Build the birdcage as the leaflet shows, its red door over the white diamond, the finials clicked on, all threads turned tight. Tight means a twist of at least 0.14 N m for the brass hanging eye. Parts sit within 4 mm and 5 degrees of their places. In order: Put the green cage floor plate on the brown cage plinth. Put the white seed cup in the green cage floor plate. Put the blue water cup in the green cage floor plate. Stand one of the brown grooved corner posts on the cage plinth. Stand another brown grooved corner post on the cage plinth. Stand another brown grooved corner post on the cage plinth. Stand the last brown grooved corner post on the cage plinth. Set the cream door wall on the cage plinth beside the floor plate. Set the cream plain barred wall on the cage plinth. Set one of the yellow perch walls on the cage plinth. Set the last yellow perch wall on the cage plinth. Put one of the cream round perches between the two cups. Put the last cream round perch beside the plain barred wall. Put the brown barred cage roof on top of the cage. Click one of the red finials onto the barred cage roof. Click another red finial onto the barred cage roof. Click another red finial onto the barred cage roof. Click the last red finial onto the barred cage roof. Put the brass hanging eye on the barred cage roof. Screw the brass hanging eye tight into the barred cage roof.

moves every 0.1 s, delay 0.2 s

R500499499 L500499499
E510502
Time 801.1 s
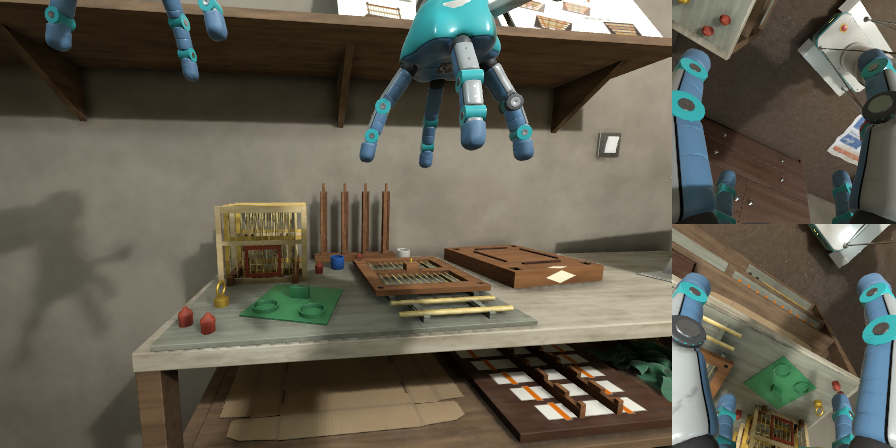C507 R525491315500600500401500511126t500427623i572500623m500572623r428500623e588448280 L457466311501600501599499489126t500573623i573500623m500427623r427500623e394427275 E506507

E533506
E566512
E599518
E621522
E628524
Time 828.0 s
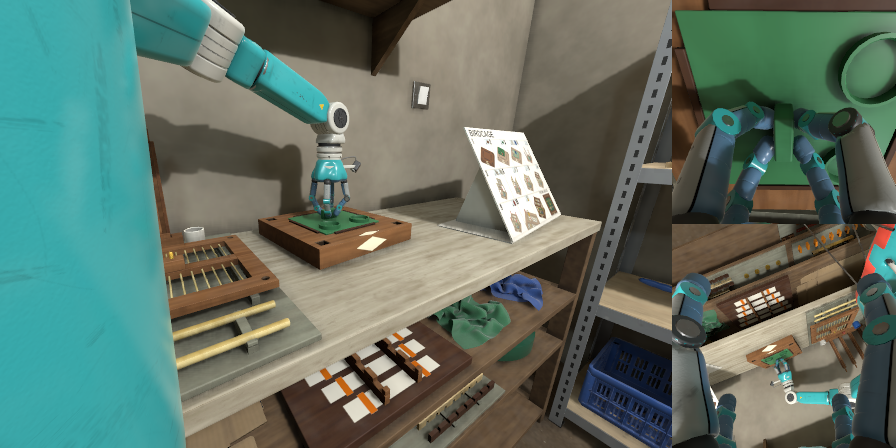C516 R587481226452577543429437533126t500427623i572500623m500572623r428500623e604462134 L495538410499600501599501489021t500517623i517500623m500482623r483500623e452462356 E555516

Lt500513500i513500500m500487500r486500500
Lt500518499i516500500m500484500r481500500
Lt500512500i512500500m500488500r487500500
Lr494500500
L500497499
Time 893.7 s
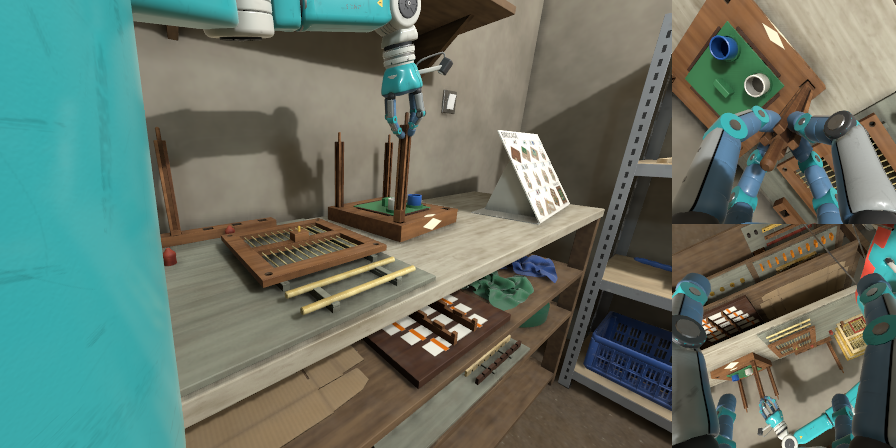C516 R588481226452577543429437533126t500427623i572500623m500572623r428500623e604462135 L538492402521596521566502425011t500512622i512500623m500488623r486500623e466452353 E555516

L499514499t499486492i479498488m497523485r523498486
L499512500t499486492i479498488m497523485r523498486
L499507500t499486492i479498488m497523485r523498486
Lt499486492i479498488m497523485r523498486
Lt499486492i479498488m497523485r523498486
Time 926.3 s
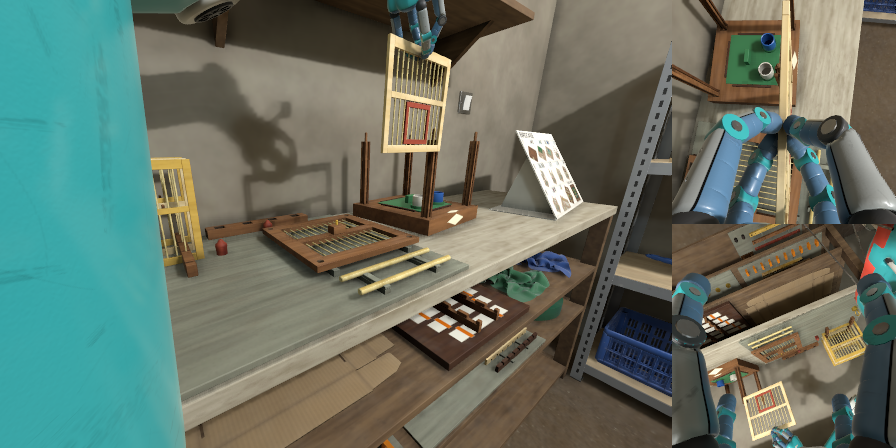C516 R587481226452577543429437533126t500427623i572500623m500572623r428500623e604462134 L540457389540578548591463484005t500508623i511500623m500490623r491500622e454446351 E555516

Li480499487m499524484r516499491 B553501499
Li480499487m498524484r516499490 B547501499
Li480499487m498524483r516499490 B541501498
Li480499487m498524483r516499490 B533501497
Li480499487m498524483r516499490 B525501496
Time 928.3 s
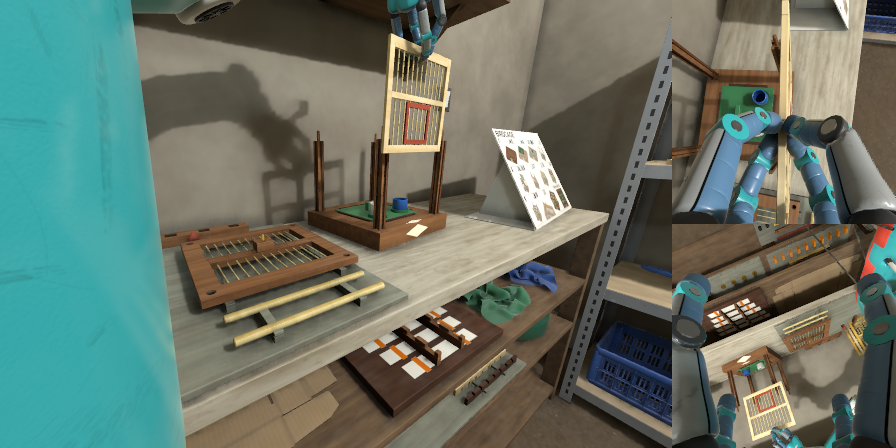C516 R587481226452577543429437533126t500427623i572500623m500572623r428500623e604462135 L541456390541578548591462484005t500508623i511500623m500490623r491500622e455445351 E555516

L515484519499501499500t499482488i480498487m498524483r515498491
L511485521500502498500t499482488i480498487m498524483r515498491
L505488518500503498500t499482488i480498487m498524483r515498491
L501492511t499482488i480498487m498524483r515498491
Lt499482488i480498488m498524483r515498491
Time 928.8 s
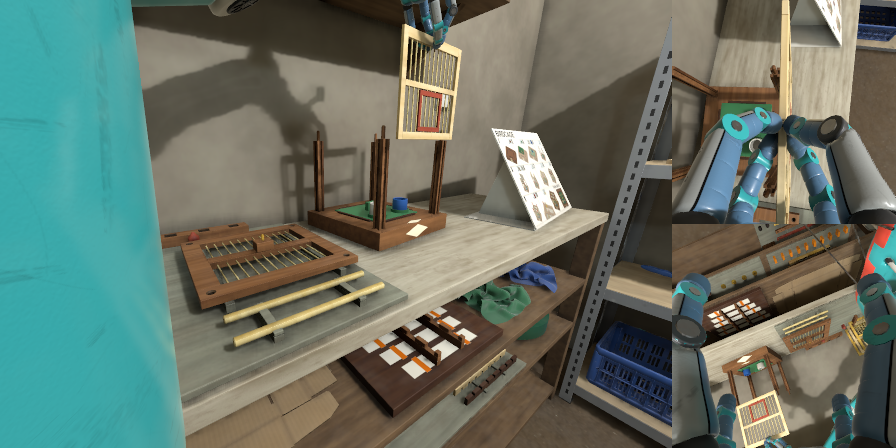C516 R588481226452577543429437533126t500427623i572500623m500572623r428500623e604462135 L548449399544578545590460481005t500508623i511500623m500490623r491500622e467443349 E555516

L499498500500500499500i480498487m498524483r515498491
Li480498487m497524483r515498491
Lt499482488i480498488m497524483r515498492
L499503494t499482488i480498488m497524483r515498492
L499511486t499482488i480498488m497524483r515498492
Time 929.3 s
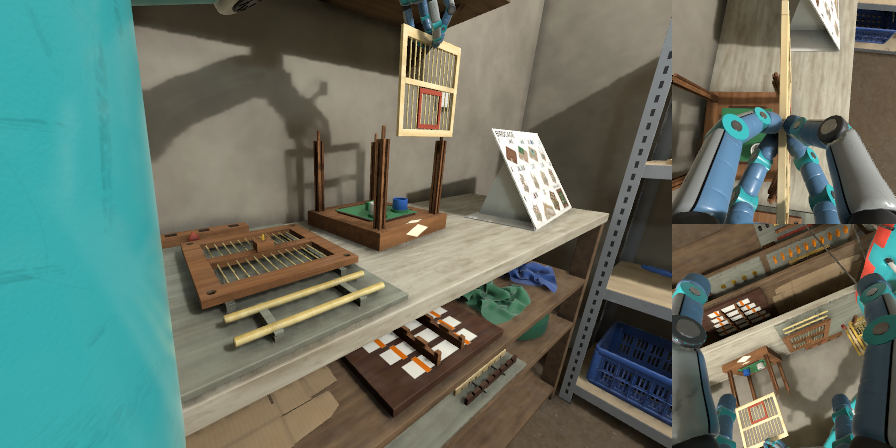C516 R588481226452577543429437533126t500427623i572500623m500572623r428500623e604462134 L548449400545577545589459481005t500508623i511500623m500490623r491500622e467443349 E555516

L494520480500501500500t499482488i480498488m497524483r515498491
L487526477t499482488i480498488m497524483r515498491
L482528476t499482488i480498488m497524483r515498491
L481527478500501500500t499482488i480498488m497525483r515498492
L483522482t499482488i480498488m497525483r515498492
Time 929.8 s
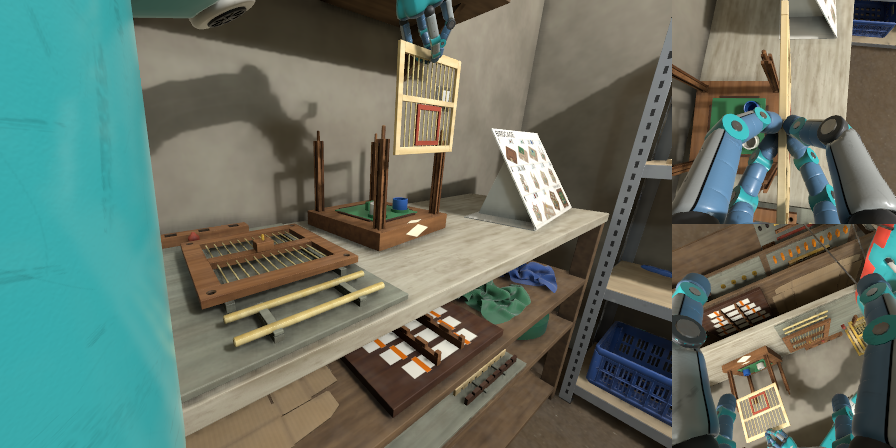C516 R588481226452577543430437533126t500427623i572500623m500572623r428500623e604462135 L544460390545577545589459480005t500508623i511500623m500490623r491500623e454448352 E555516

L486517486499501500500t499482488i480498488m497525483r515498492
L491510491t499482488i480498488m497525483r515498491
Lt499482488i480498488m497525483r515498491
Lt499482488i480498488m497525483r515498491
Lt499482488i480498488m497525483r515498491
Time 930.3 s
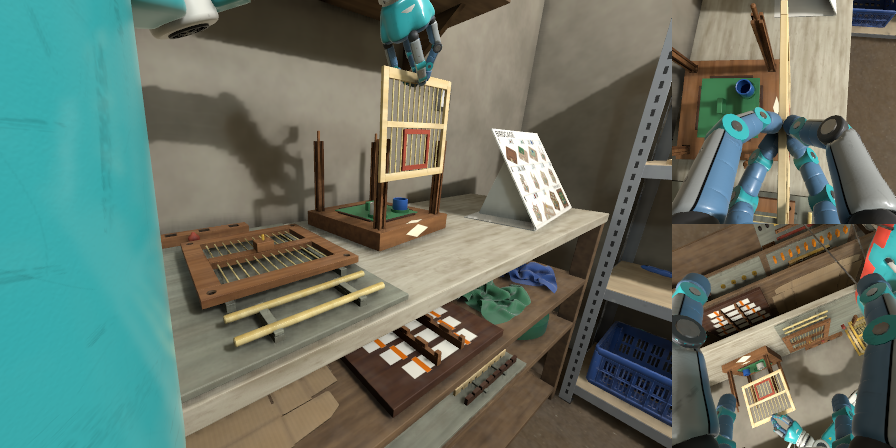C516 R587481226452577543429437533126t500427623i572500623m500572623r428500623e604462135 L538469384546577544589459479005t500508623i511500623m500490623r491500623e445450352 E555516

Lt499482488i481498488m497525483r515498491
Lt499482488i481498488m497525483r515498491 B497500500
Lt499482488i481498488m497525483r515498491 B491500500
Lt499482487i481498488m497525482r515498491 B483500500
Lt499482487i481498488m497525482r515498491 B474500501
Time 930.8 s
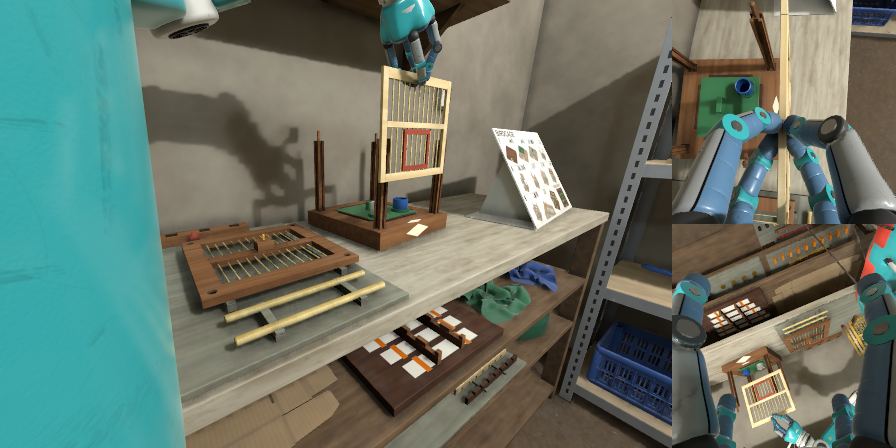C516 R588481226452577542430437533126t500427623i572500623m500572623r428500623e603462134 L538469384546578544589459479005t500508623i511500623m500490623r491500623e445450352 E555516

Lt499482487i481498488m497525482r515498491 B466499503
Lt499482487i481498488m497525482r515498491 B459499504
Lt499482487i481498488m497525482r515498491 B453499504
Lt499482487i481498488m497525482r515498491 B447499504
Lt499482488i481498488m497525482r515498491 B441499504
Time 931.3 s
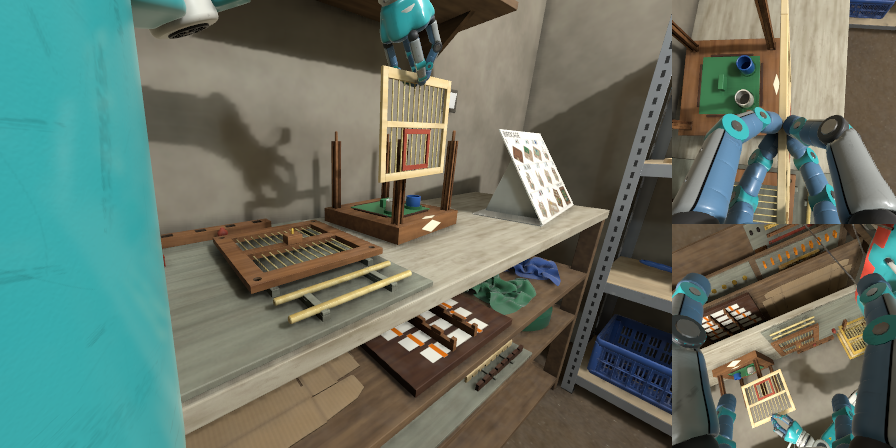C516 R587481226452577543430437533126t500427623i572500623m500572623r428500623e604462134 L538469384546577544589459479005t500508622i511500623m500490623r491500623e445450352 E555516

Lt499482488i481498488m497525482r515498491 B436498503
Lt499482488i481498488m497525482r515498491 B434498503
Lt499482488i481498488m497525482r515498491 B432499501
Lt499482487i481498488m497525482r515498491 B430499500
Lt499482487i481498488m497525482r515498491 B430499500
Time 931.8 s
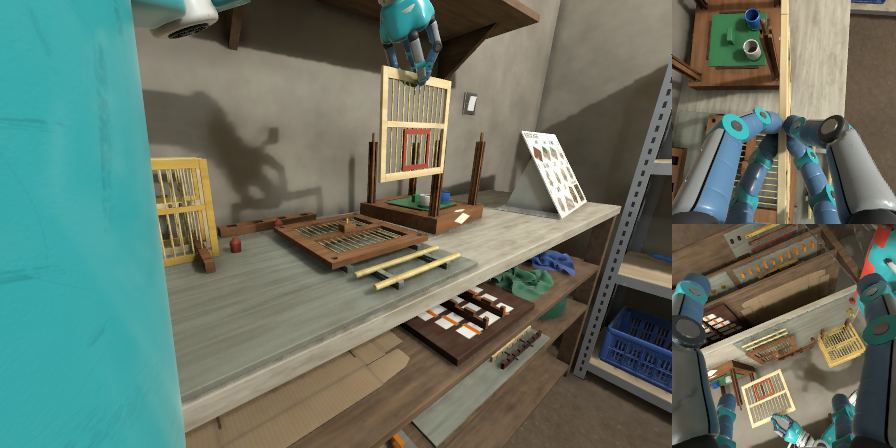C516 R587481226452577543429437533126t500427623i572500623m500572623r428500623e604462134 L538469384546577544589459479005t500508622i511500623m500490623r491500623e445450352 E555516

Lt499482487i481498488m497525482r515498491 B431499499
Lt499482488i481498489m497525482r515498491 B433499499
Lt499482488i481498489m497525482r515498491 B437499499
Lt499482488i481498489m497525482r515498491 B441499498
Lt499482488i481498488m497525482r515498491 B446499498
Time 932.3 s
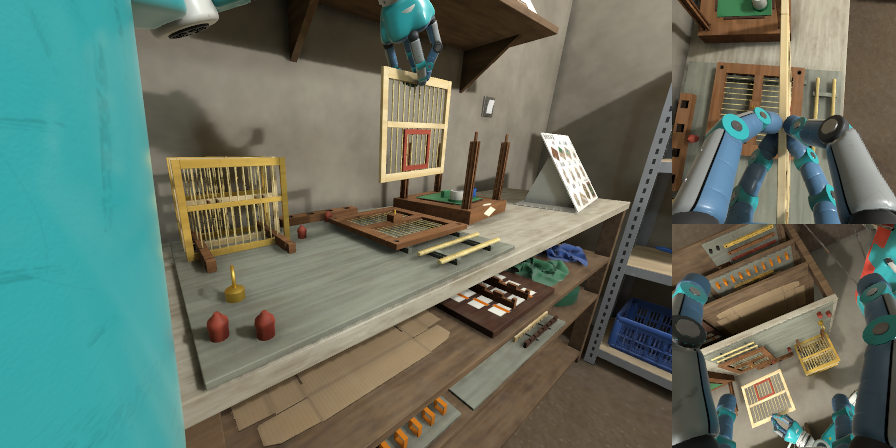C516 R587481226452577543429437533126t500427623i572500623m500572623r428500623e604462135 L538469384546577544589459479005t500508622i511500623m500490623r491500623e445450353 E555516

Lt499482488i481498488m497525482r515498491 B452499498
Lt499482488i481498489m497525482r515498491 B459499498
Lt499482488i481498489m497525482r515498491 B467500497
Lt499482488i481498489m497525482r515498491 B474500497
Lt499482488i481498489m497525482r515498491 B482500497
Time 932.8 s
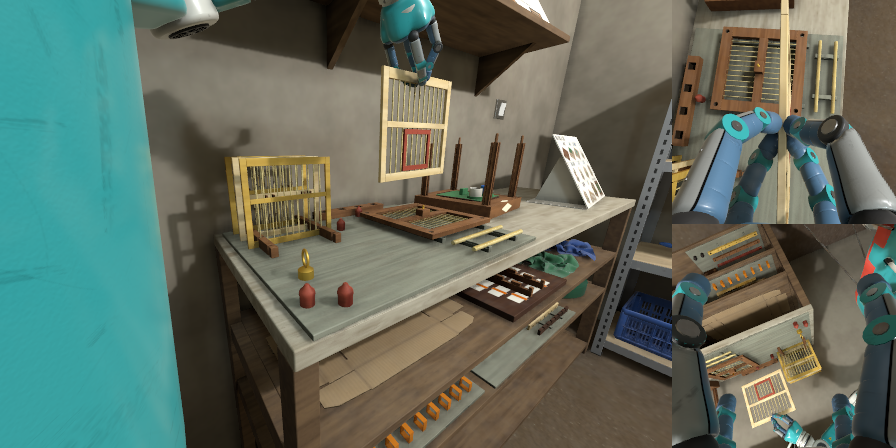C516 R587480226452577543429437533126t500427623i572500623m500572623r428500623e604462135 L538469384546577544589459479005t500508622i511500623m500490623r491500623e446450353 E555516

Lt499482488i481498489m497525482r515498491 B491500497
Lt499482488i481498489m497525482r515498491
Lt499482488i481498489m497525482r515498491
Lt499482488i481498489m497525482r515498491
Lt499482488i481498489m497525482r515498491
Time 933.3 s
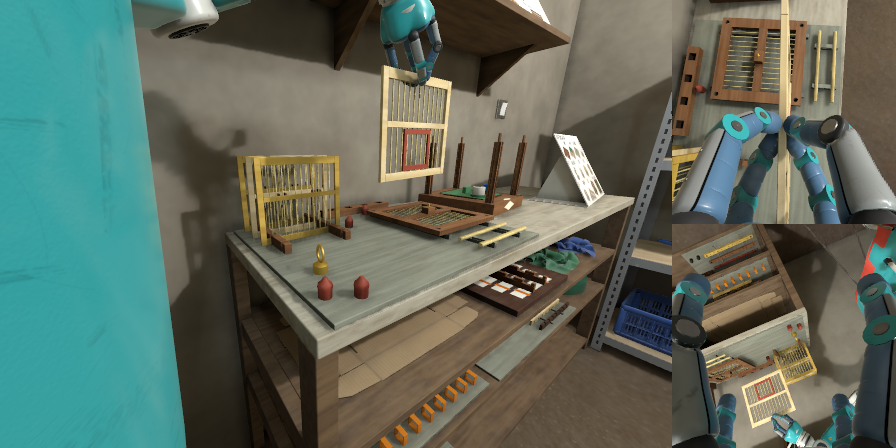C516 R588481226452577543430437533126t500427623i572500623m500572623r428500623e603462134 L538469384546577544589459479005t500508622i511500623m500490623r491500623e445450352 E555516

Lt499482488i481498489m497525482r515498491
Lt499482488i481498489m497525482r515498491
Lt499482488i482498489m497525482r515498491
Lt499482488i482498489m497525482r515498491
Lt499482488i482498489m496525482r515498491
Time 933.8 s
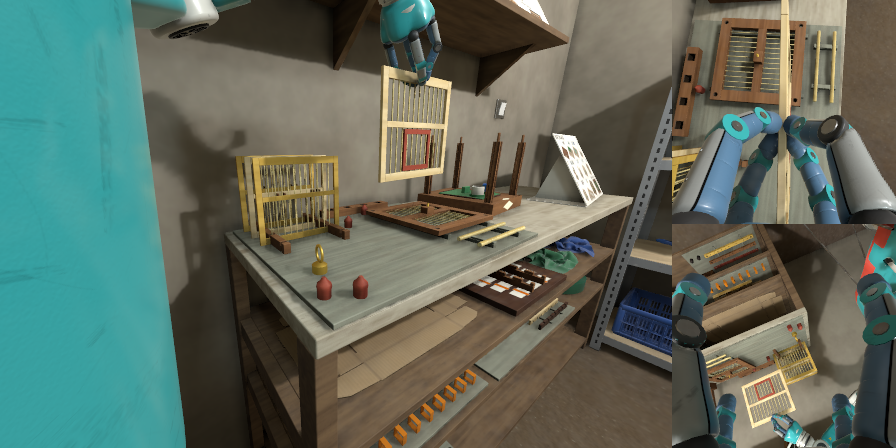C516 R588481226452577543429437533126t500427623i572500623m500572623r428500623e604462134 L538469384546577544589459479005t500508622i511500623m500490623r491500623e445450352 E555516

Lt499482488i482498489m496525482r516498491 B500500500
L492502499t499482488i482498489m496525482r516498491
L479508499t499482488i482498489m496525482r516498491
L466513500t499482488i482498489m496525482r516498491
L458517500500501500500t499482488i482498489m496525482r516498491
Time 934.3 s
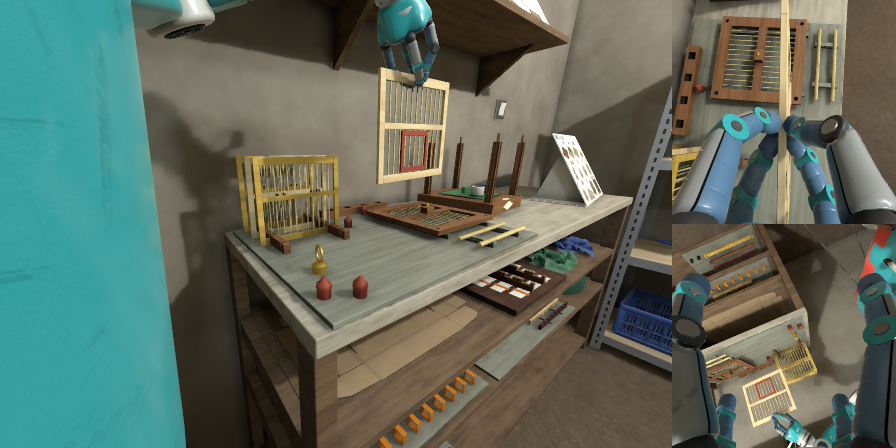C516 R588481226452577543430437533126t500427623i572500623m500572623r428500623e604462135 L534471383546577544589459479005t500508622i511500623m500490623r491500623e441451352 E555516

L454519499t499482488i482498489m496525482r516498491
L452520499t499482488i482498489m496525482r516498491
L453522499499501500500t499482488i482498489m496525482r516498491
L454523500t499482487i482498489m496525481r516498490
L456524502500502500500t499482487i482498489m496525481r516498490
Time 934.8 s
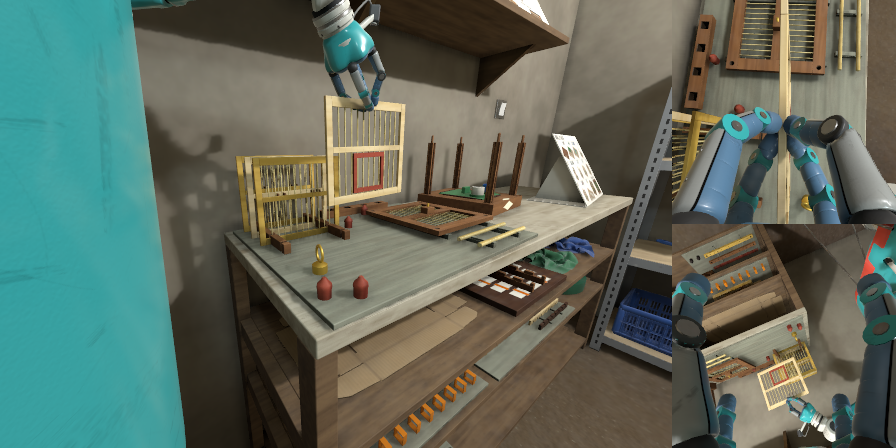C516 R588481226452577543429437533126t500427623i572500623m500572623r428500623e604462135 L510482384546577543589459478005t500508622i511500623m500490623r491500623e416451342 E555516

L459526503t499482488i482498489m496525482r516498490
L465523504500502500500t499482488i482498489m496525482r514498492
L473518503500502500500t499482488i482498489m496525482r514498492e484500484
L484511502t499482488i482498489m496525482r515498491
L493504501500501500500t499482487i482498489m496525482r516498490
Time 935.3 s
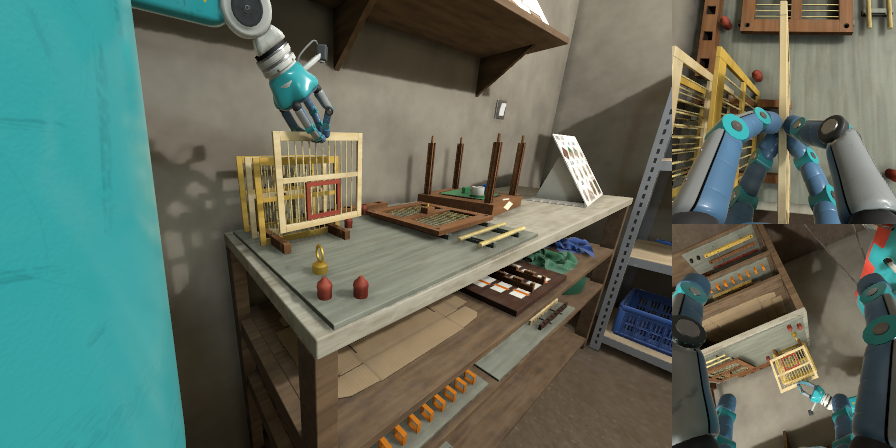C516 R587481226452577543429437533126t500427623i572500623m500572623r428500623e604462135 L490495385548577542588459475005t500508622i511500623m500490622r491500623e400448329 E555516

Lt499482487i482498489m496525482r516498490
Lt499482487i482498489m496525482r515498491
Lt499482488i482498490m496525482r515498492
L500499500499500501500t499482488i482498489m496525482r515498491
L500499501499501501500t499482488i482498490m496525482r516498491
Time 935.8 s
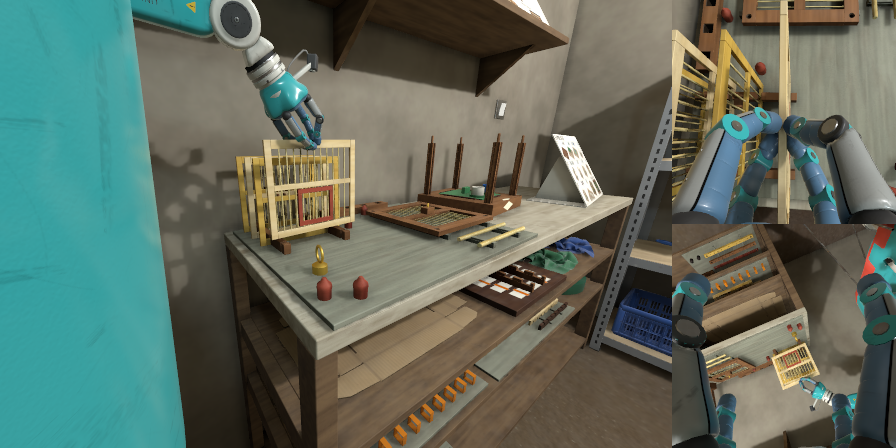C516 R587481226452577543429437533126t500427623i572500623m500572623r428500623e604462135 L488497386548577541588459474005t500508622i511500623m500490622r491500623e400448328 E555516

L500501501499502501500t499482488i482498489m496525482r516498490
L500503501t499482487i482498489m496525481r516498490
L499505501t499482488i482498490m496525482r516498491
L499505500t499482488i482498490m496525482r515498492
L500507499t499482488i482498490m496525482r515498492
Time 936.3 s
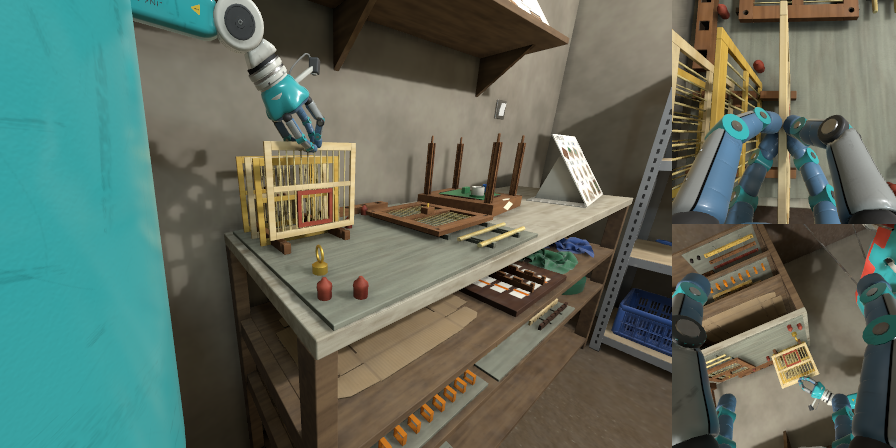C516 R588481226452577543429437533126t500427623i572500623m500572623r428500623e604462135 L488499386548579539588460473005t500508622i511500623m500490622r491500623e400449329 E555516

L500510499t499482488i482498489m496525482r516498490
L499511499t499482488i482498489m496525482r516498490
L499511500t499482487i482498489m496525482r516498490
L500508500t499482487i482498489m496525481r515498491
Lt499482488i482498490m496525482r515498492
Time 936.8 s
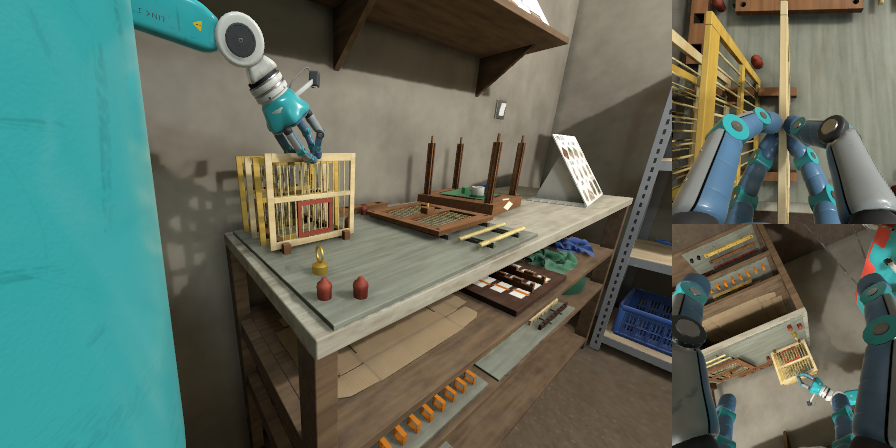C516 R588481226452577543429437533126t500427623i572500623m500572623r428500623e604462135 L488505386548579539588460473005t500508622i511500623m500490622r491500623e401449330 E555516

Lt499482488i482498490m496525482r515498491
L499499499t499482488i482497490m496525482r516498491
Lt499483489i483498490m497524483r516498491
L499499500t499491495i492499496m498513493r508499496
Lt500501500i500500501m500500501r499500500
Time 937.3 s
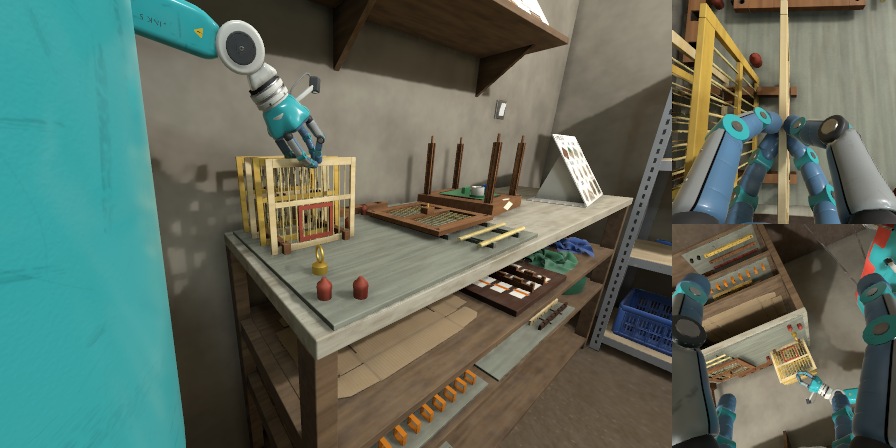C516 R588481226452577543429437533126t500427623i572500623m500572623r428500623e604462135 L488506386548578539588460473005t500508622i511500623m500490622r491500623e401449330 E555516

Lt500502500i501500500m500499500r498500500
Lt500502500i502500500m500498500r497500500
Lt500503499i503500499m500497499r497500500
Lt500508499i508500499m500492499r492500499
Lt500509500i509500500m500491500r491500500
Li505500500m500494500r493500500
